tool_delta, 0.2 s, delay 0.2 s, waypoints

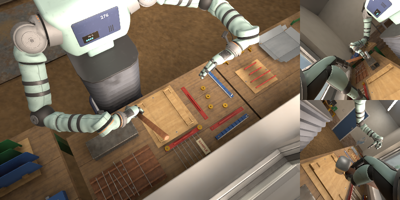R -56 835 318, 26 96 10, 74 -27 61, 0, tips 14 42 101, 17 49 105, 4 42 103. L 239 707 465, -37 90 -24, 67 44 60, 81, tips 13 11 103, 18 -86 105, 3 -90 105. Base. Camera 1001, 0 90 43, 100 0 0

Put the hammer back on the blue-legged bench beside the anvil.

R508497500498499519500t500506497i500491497m500500500 L500500500500499500500t500500500i500496499m500500500 B500500500
